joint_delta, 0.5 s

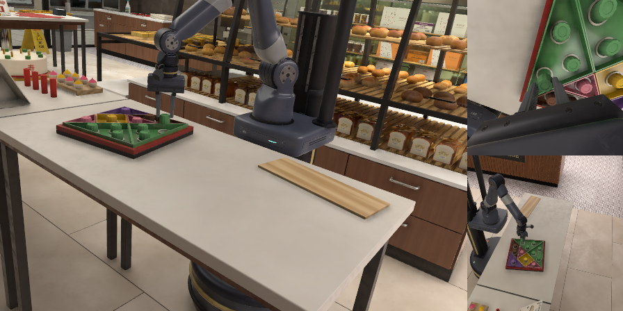R joints 25 33 98 0 50 -72, 428 -171 905, -1 0 -100, 73 -68 -1, 32. Torso joints 491. Base. Camera 1285 745 1269, -75 -55 -36, -62 78 11

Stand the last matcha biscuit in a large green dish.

R499526511500463501495 B500500500
